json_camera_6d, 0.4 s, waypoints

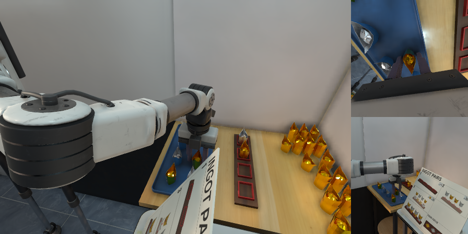R 70 136 636, 3 85 53, 94 16 -30, 38. Base. Camera 1233, -2 -85 -53
{"arm": {"position": [0.070, 0.136, 0.636], "rotation": [0.335, -0.508, 0.794, 0.942, 0.157, -0.297], "gripper": 0.038}, "base": [0.000, 0.000, 0.000]}

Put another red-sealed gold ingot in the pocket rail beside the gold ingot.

{"arm": {"position": [0.070, 0.136, 0.635], "rotation": [0.335, -0.508, 0.793, 0.942, 0.157, -0.297], "gripper": 0.033}, "base": [0.000, 0.000, 0.000]}
